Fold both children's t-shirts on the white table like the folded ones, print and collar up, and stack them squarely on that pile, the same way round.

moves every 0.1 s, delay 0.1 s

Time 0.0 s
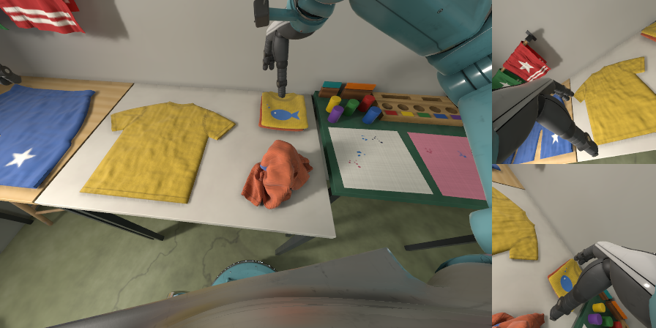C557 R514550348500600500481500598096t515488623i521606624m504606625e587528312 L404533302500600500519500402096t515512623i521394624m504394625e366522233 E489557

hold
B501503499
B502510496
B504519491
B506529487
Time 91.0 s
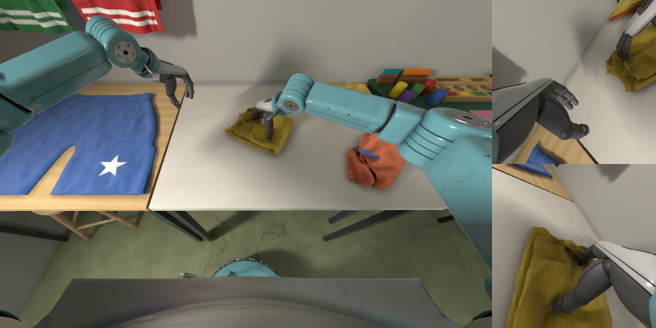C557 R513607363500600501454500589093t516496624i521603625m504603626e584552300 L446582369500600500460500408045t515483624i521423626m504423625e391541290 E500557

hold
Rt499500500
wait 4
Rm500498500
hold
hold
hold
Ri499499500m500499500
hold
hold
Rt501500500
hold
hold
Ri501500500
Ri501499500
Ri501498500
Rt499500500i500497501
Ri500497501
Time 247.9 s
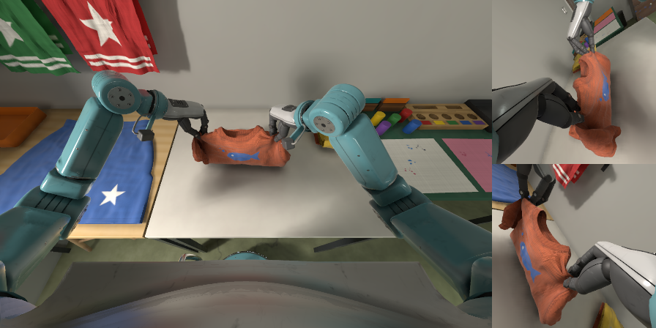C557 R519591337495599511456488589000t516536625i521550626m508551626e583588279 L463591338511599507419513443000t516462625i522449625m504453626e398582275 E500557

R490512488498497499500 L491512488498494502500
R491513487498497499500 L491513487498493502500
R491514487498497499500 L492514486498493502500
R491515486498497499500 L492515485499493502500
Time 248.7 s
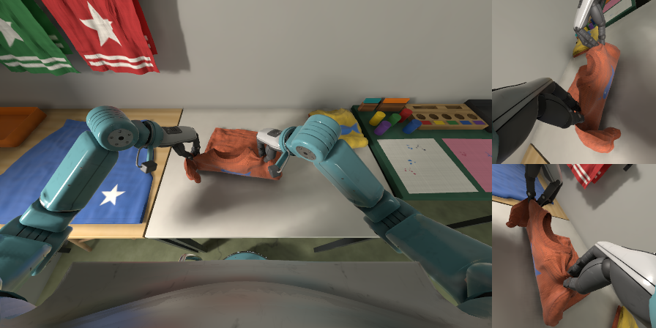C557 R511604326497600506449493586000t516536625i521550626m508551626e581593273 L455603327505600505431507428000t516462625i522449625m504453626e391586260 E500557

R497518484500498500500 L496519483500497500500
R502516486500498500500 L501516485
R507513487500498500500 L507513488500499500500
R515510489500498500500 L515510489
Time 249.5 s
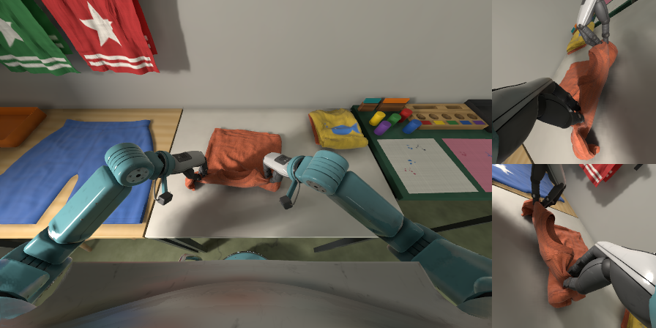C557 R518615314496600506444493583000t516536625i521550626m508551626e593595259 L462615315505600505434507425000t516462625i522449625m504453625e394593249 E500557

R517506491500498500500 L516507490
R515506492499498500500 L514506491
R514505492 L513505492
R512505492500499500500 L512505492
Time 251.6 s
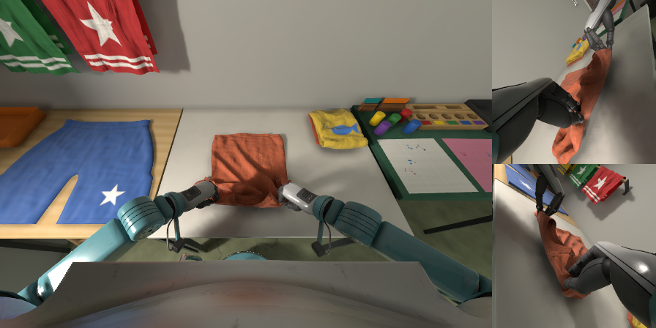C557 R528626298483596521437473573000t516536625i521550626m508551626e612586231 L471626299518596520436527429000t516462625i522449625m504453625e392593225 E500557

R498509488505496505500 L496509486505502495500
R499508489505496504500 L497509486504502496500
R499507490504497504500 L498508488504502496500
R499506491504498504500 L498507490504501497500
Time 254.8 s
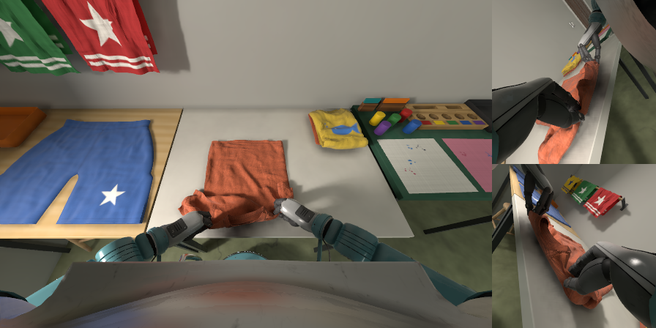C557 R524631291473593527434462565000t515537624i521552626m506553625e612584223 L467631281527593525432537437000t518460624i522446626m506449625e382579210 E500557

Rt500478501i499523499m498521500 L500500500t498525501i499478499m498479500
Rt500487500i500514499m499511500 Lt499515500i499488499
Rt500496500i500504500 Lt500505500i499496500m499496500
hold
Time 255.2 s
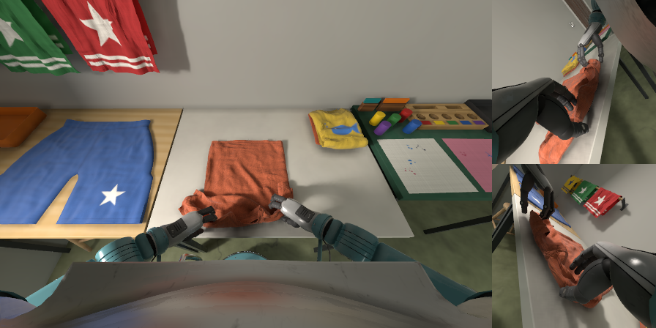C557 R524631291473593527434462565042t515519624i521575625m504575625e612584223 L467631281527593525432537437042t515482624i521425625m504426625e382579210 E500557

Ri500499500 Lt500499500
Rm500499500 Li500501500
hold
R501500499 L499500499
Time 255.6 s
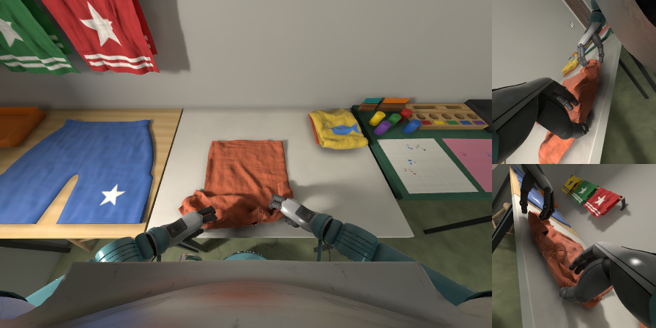C557 R524631291473593527434462565041t515519625i521574625m504575625e613584223 L467631281527593525432537437041t515481624i521425626m504425625e382579210 E500557

R502500498 L498500498
R502499498 L498500498
R501498498 L499499498
R501498498 L499498498
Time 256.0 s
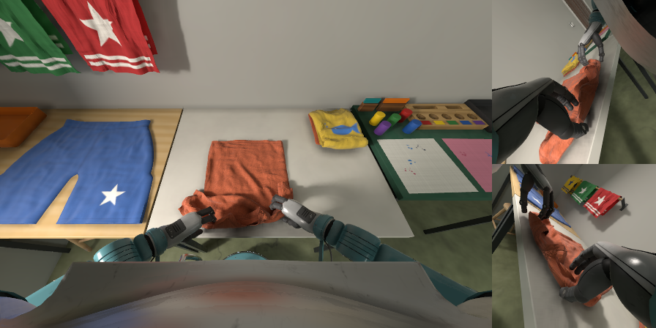C557 R525631290473593527434462565040t515519625i521574625m504574625e613584222 L466631281527593525432537437040t515481624i521426625m504425625e382579210 E500557

R502497498 L498497498
R502496498 L498495499
R502493498 L498493499
R502491499 L498491498
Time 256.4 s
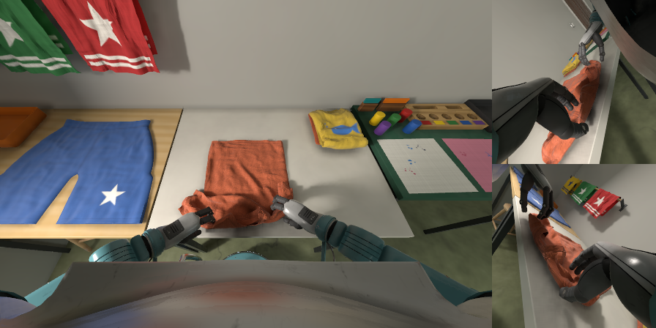C557 R525629289473593527434462565040t515519625i521574625m504574625e614582222 L465629280527593525432537437040t515481624i521426625m504425625e381577209 E500557

R502488499 L498488498
R501484498 L498486499
R501486498 L499489499
hold
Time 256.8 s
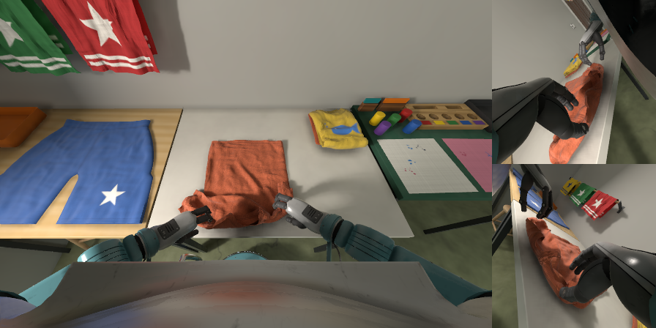C557 R526624289473593527434462565040t515519625i521574625m504574625e616580222 L464624279527593525432537437040t515481624i521426625m504425625e379575209 E500557

hold
R500500500
hold
R504497506499499499500 L496497507499501500500
R510493516496497496500 L490493519498503502500
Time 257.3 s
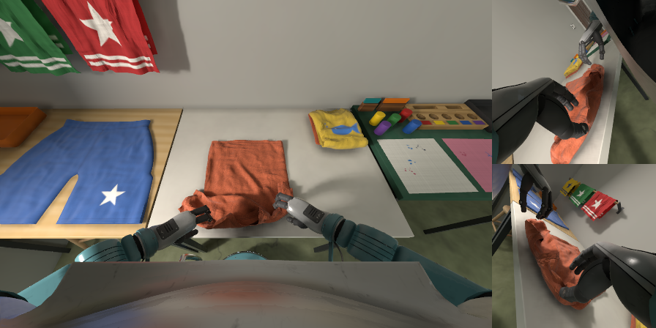C557 R526623289473593527434462565040t515519625i521574625m504574625e617579222 L464623279527593525432537437040t515481624i521426625m504425625e379574209 E500557

R515489527493496494500 L486489532496503505500
R518488535492496492500 L486486541494502508500
R519488539492497491500 L488485546492501509500
R518488540492497491500 L491486549492501510500
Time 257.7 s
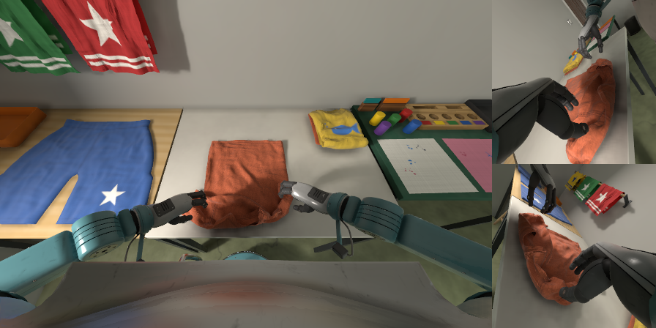C557 R532619299480596518428473564040t515519625i521574625m504574625e622573238 L459619291521596518427528438040t515481624i521426625m504425625e373571226 E500557

R515489537492498491500 L494488548492500510500
R512490533493498492500 L497491543493500508500
R508493523495499495500 L499494530496500505500
R504497510 L500496514
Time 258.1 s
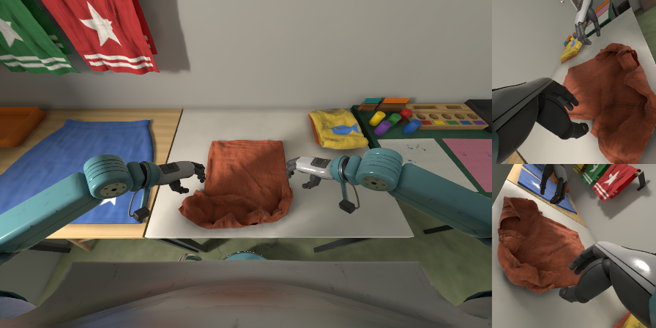C557 R539615314493600506424491564040t515519625i521574625m504574625e620570254 L456615310508599506424510436040t515481624i521426625m504425625e377576247 E500557

L500498503500500501500
hold
hold
R499500502500498500500t500495500i500505500m500506500 L507501504500502500500t500506500i500494500m500495500
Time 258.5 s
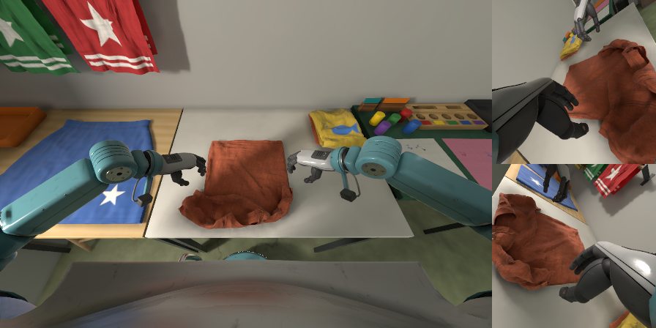C557 R541614317495600504423493564040t515519625i521574625m504574625e620570257 L455614314506600505424507436040t515481624i521426625m504425625e379577252 E500557

R499500503500496500500t500494500i500506500 L513501507500504501500t500511500i500489500m500489500
R500500504500494499500 L517502509499505501500t500516500i500484500m500484500
R500500504500494499500m500502500 L519502511499506501500t500518500i500483500m500482500
R500500504499494499500 L521502512499506502500t500518500i500485501m500483500
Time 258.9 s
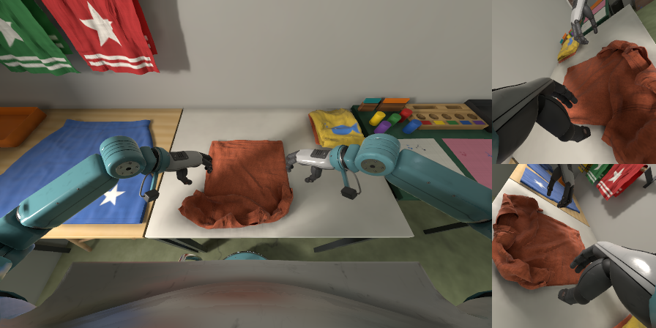C557 R540614318495600504420494560050t515514625i521580625m504580625e619570258 L460614316505600504421506439060t515490624i521415626m504415626e383580256 E500557

R500500504499493499500 L522503512499507502500
R500500505500492499500 L523504512499507502500i500494500
R500500505500492499500 L523505513499507502500
R500500506499492499500 L523505513499508502500
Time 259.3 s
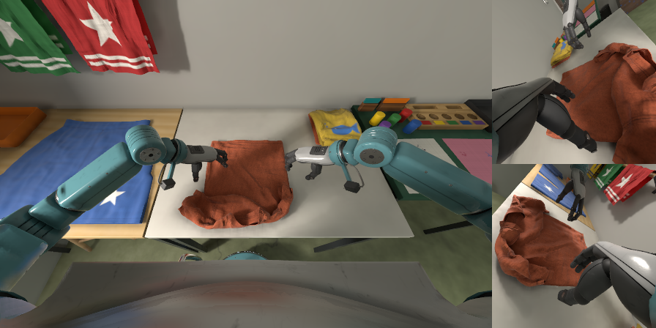C557 R540614319496600503414495551052t515513625i521580625m504580625e618569261 L469616321502600502415503448094t515508624i521400626m504399626e392584266 E500557

R500500507499492499500 L523506513499509501500
R499500507500491500500 L523506513499508501500
R498500507500490500500 L524507513500508501500
R499501507499490499500 L524508513501508500500
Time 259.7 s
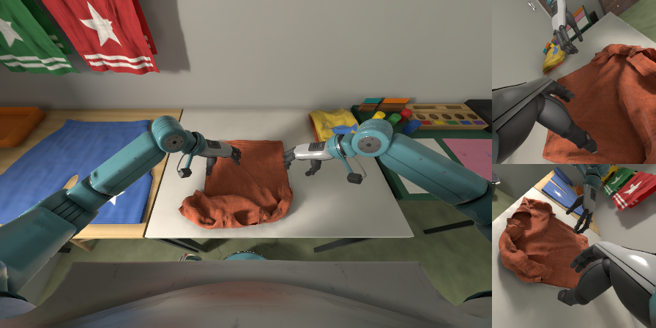C557 R540614322497600502408496540052t515513625i521580625m504580625e616570265 L479618327500600500409500459094t515508624i521400626m504399626e402585275 E500557

R499502508499490498500 L523508513500508499500
R499502508500490498500 L521509511500507500500
R498501508500490499500 L518510510500507500500
R498502507500491499500 L513511508501507500500
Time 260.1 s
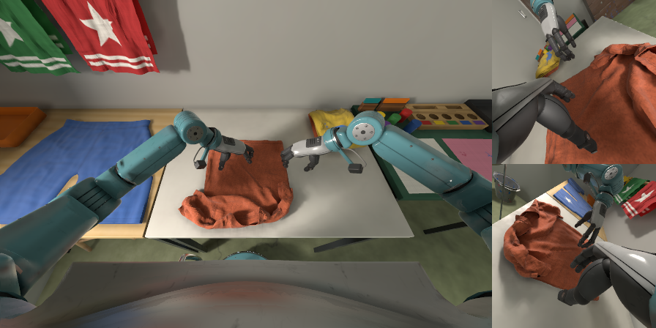C557 R540615325499600500403499525052t515513625i521580625m504580625e613570270 L489622332500600500405500470094t515508624i521400626m504399626e412585282 E500557

R498502506500492499500 L510512506501506499500
R498501505500493499500 L506513504500505500500
R497501504500493500500 L503515503500504500500
R497502503500494500500 L502517502500503500500
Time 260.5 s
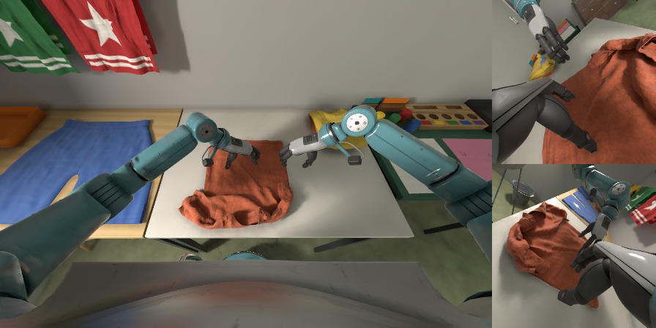C557 R539615328500600500401500513052t515513625i521580625m504580625e609571274 L494627335500600500402500479094t515508624i521400626m504399626e418585284 E500557

R496501503500496500500 L501517500500502500500
R498500502500498500500 L500510500
hold
L500500500
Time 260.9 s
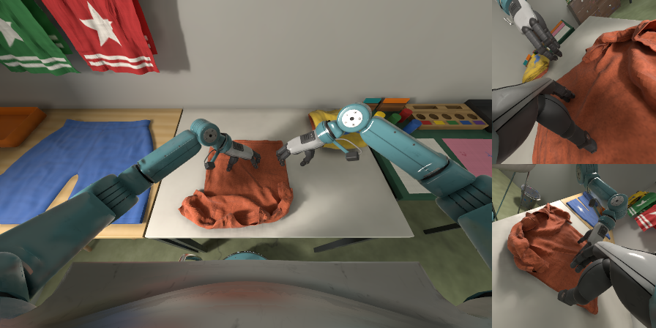C557 R538616329500600500400500506052t515513625i521580625m504580625e607571276 L494633336500600500402500482094t515508624i521400626m504399626e420586284 E500557

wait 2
L500501500
L500503500
hold
L500502500
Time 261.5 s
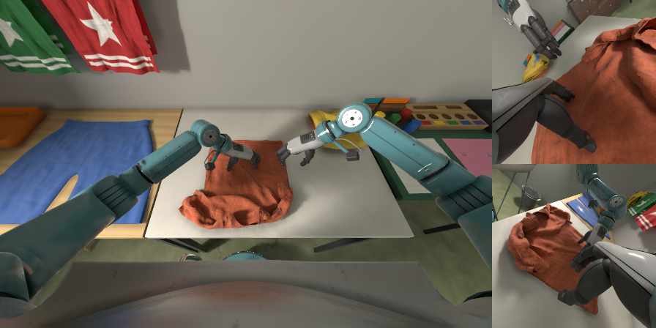C557 R538616329500600500400500506052t515513625i521580625m504580625e607572276 L494634336500600500402500482094t515508624i521400626m504399626e420586284 E500557

hold
L500502500
hold
Lm500499500
Li500498499
Li500497499
hold
L500501501i500496498
L500502503
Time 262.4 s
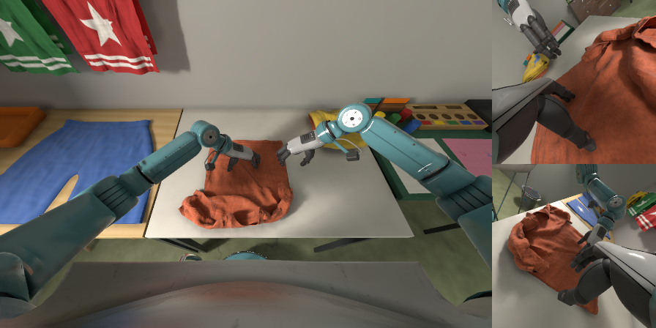C557 R538616329500600500400500506052t515513625i521580625m504580625e607572276 L494635336500600500402500482094t515508624i521400626m504398625e420586284 E500557

L500502506i500496498
L499501509i501496498m500499500
L499501512i501495497
L499502514i501495497
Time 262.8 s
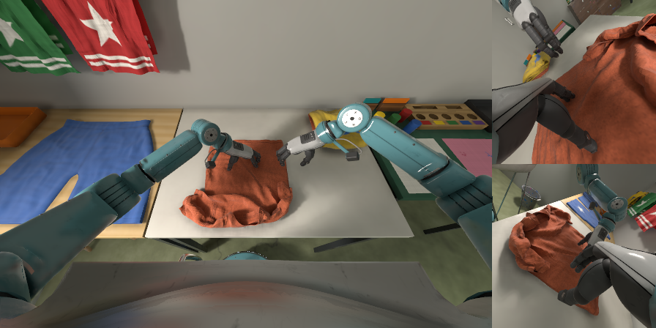C557 R538616329500600500400500506052t515513625i521580625m504580625e607572276 L494635338500600500402500482095t515508624i521400626m504398625e421586285 E500557

L500502515i500493496
L500501516i500492496m500501500
L500501516
L500502516i500501501
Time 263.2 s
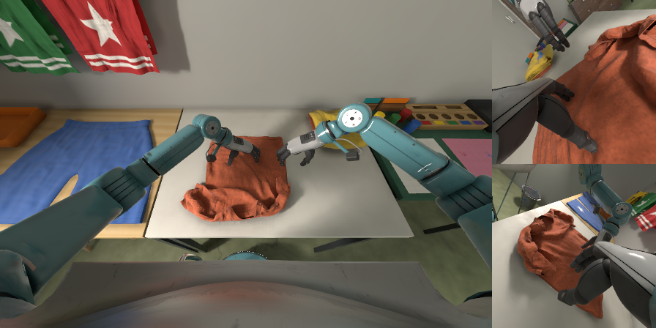C557 R538616329500600500400500506052t515513625i521580625m504580625e607572276 L494635344500600500402500482096t515508624i522395624m504397625e425584288 E500557

L499502516t499499500i500505503
L499501515
L499501513m499501500
L500502510
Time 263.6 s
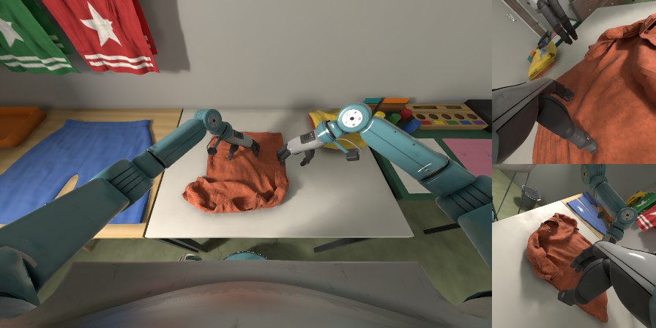C557 R538616329500600500400500506052t515513625i521580625m504580625e607572276 L494635351500600500402500482096t515508624i522396625m505398625e429581291 E500557

L500502507i500501500
L500501505
Li499501500m499500501
hold
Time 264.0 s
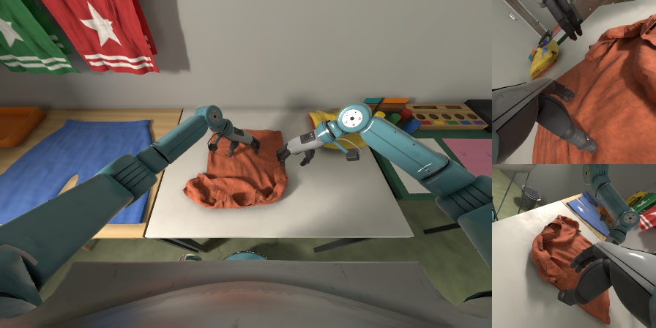C557 R538616329500600500400500506052t515513625i521580625m504580625e607572276 L494635354500600500402500482095t515508624i521398625m504398625e432579293 E500557

hold
hold
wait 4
R495504501500499498500
R491509502500499497500
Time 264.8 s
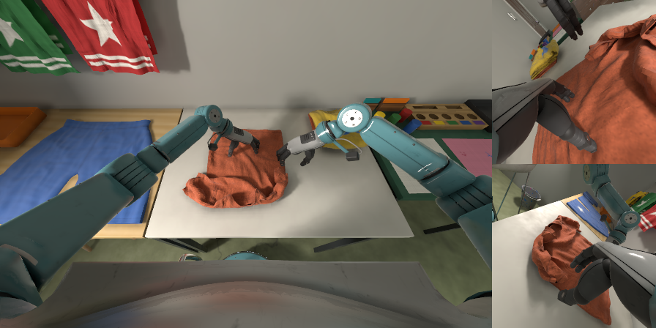C557 R538616329500600500400500506052t515513625i521580625m504580625e607572276 L494635354500600500402500482095t515508624i521398625m504398625e432579293 E500557

R488513502500498496500
R488515502500498495500
R489516502500498496500
R491518501499499496500 Li501500500
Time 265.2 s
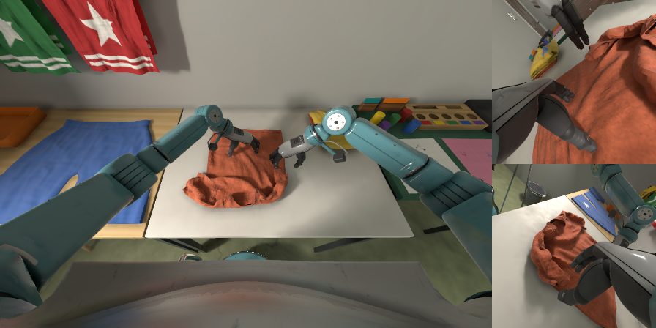C557 R533622330506600500400506503052t515513625i521580625m504580625e602574280 L494635354500600500402500482095t515508624i521398625m504398625e432579293 E500557

R493519500
R495519500
R497517500 Lm500499500
R499514500
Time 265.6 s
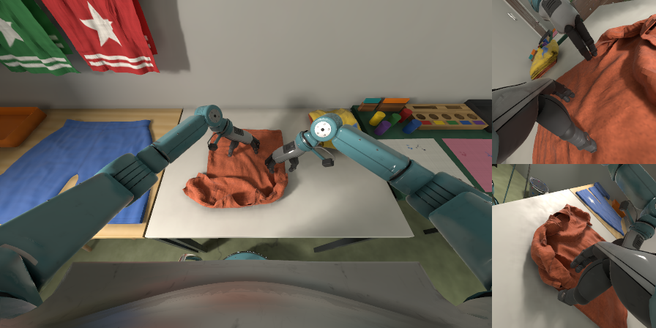C557 R530630330509600499400509503052t515513625i521580625m504580625e598576281 L494635354500600500402500482095t515508624i521398625m504398625e432579293 E500557

R499509500
hold
Lt501501500
hold
Rt500504500i500497500m500497500
Rt500506500i500495500m500495500 L500502500
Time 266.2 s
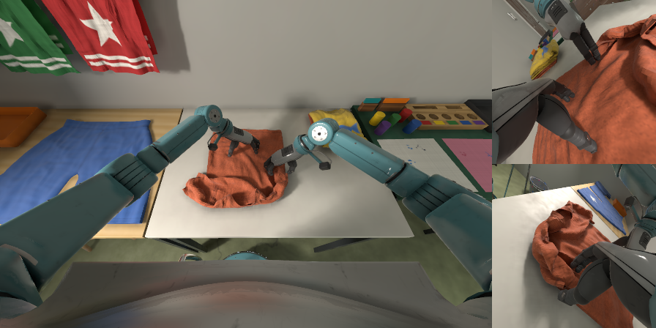C557 R530633330509600499400509503052t515513625i521580625m504580625e597578280 L494635354500600500402500482096t515509624i521398625m504398625e432579293 E500557

Ri500495500m500495500 Lt500499500
Rt500505500i500495500m500495500
Rt500504500i500495500m500495500
Rt500504500i500495500m500495500
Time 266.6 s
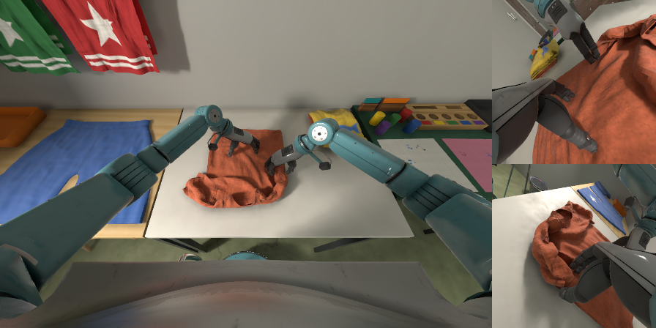C557 R530633330509600499400509503041t515519625i521575625m504575625e597578280 L494635354500600500402500482095t515508624i521398625m504398625e432579293 E500557

Rt500504500i500495500m500495500
Rt500505500i500495500m500495500 Lt499500500
Rt500505500i500495500m500495500
Rt500505500i500495500m500495500
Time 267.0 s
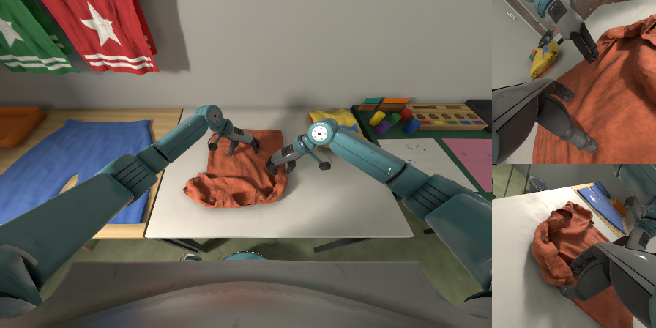C557 R530633330509600499400509503030t515523625i521569625m504569625e597578280 L494635354500600500402500482095t515508624i521398625m504398625e432579293 E500557

R500500501t500505500i500494500m500495500
Rt500505500i500494500m500495500
Rt500505500i500494500m500495500
Rt500505500i500494500m500495500
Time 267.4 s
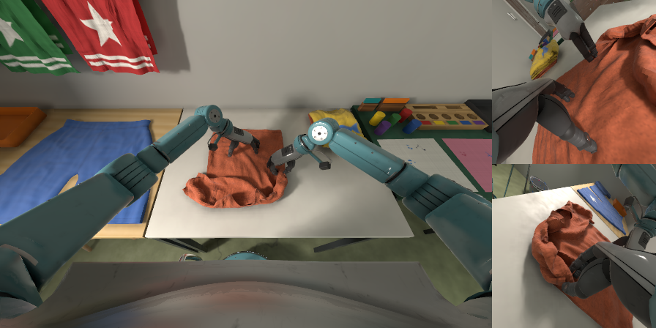C557 R530632330509600499400509503018t516529625i521562626m504562626e597578280 L494635354500600500402500482095t515508624i521398625m504398625e432579293 E500557

Rt500506500i500494500m500494500
Rt499506500i500494500m500494500 Lt500499500
Rt499506500i500494500m500494500
Rt500506499i500493499m500494499
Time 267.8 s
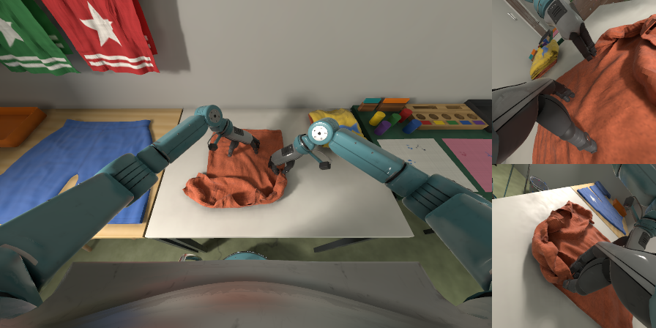C557 R530632330509600499400509503006t515535625i521556626m504556626e597578280 L494635354500600500402500482095t515508624i521398625m504398625e432579293 E500557

Rt500507499i500493498m500494499
Rt500508499i500493498m500494499
Rt501510498m500497499 Lm500501500
Rt502523491i498485494m501493496 Lm500501500
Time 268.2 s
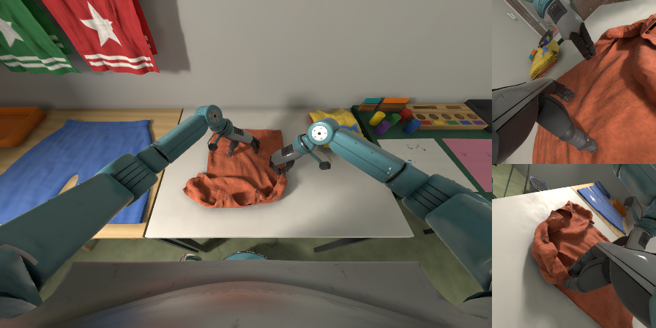C557 R530632330509600499400509503001t515536626i521552626m504552626e597578280 L494635354500600500402500482095t515508624i521398625m504398625e432579293 E500557

Rt504535484i497476489m501488493
Rt505539480i497474487m501486492 Lt500498500
Lt501497500
Lt501496500m500500501
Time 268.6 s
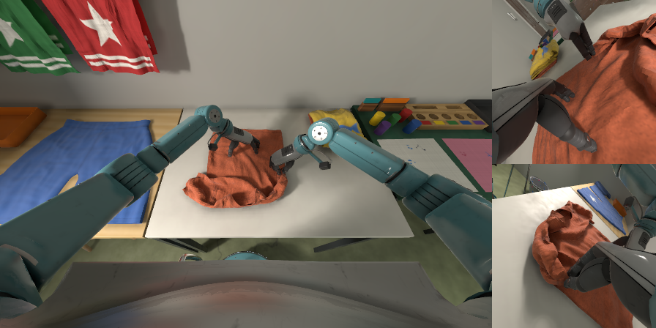C557 R530632330509600499400509503000t515537626i521551626m504552626e597578280 L494635354500600500402500482094t515507624i521398625m504398625e432579293 E500557

hold
hold
Lt500501501
Lt499504501
hold
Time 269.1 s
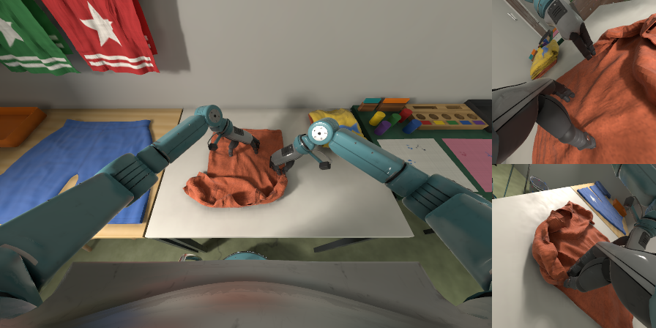C557 R530632330509600499400509503000t515537626i521551626m505552626e597578280 L494635354501600500402501482091t516504624i521398625m504398626e432579293 E500557

Lt500503499
Lm500500499
R500501500
Lt500499500
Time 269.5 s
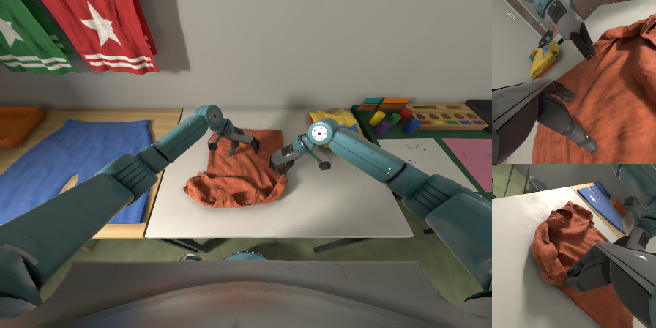C557 R530632330509600499400509503000t515537626i521551626m505552626e597578280 L494635354501600500402501482096t515509624i522398625m504398625e432579293 E500557

hold
hold
Lm500500501
Li499500500
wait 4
Rt505538481
hold
hold
R503490498501503502500 Lm499500501
